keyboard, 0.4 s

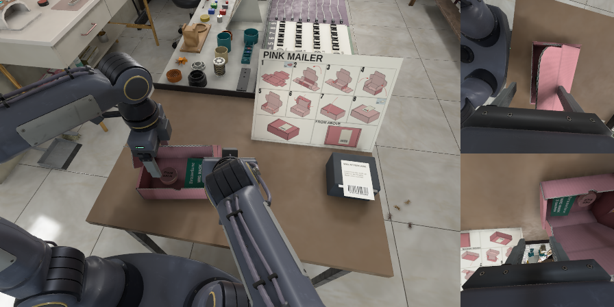R -20 509 327, -6 74 67, -100 -7 -1, 50. L -184 483 330, 0 100 -3, 3 3 100, 85. Base. Camera 677, -2 82 57, 100 3 0

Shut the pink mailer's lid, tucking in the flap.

R> d22 f18 w47 k18 q5 j9 z28 L> d1 f21 s19 i1 q1 x1
